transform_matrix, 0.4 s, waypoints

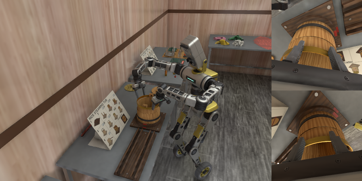R 483 -200 192, -3 31 -95, -100 -8 0, 62. L 466 13 191, 3 -30 -95, 100 8 0, 61. Base. Camera 1234 1122 1117, -41 -77 -50, -87 49 -4
right matrix: 0.077 -0.997 -0.027 0.483 -0.948 -0.082 0.306 -0.200 -0.307 0.002 -0.952 0.192; gripper: 0.062
left matrix: -0.079 0.996 0.028 0.466 0.950 0.084 -0.302 0.013 -0.303 0.003 -0.953 0.191; gripper: 0.061
base: 0.000 0.000 0.000

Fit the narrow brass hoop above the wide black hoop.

right matrix: 0.081 -0.996 -0.029 0.482 -0.937 -0.086 0.338 -0.188 -0.339 0.000 -0.941 0.175; gripper: 0.060
left matrix: -0.074 0.997 0.027 0.464 0.938 0.079 -0.338 0.001 -0.339 0.001 -0.941 0.172; gripper: 0.060
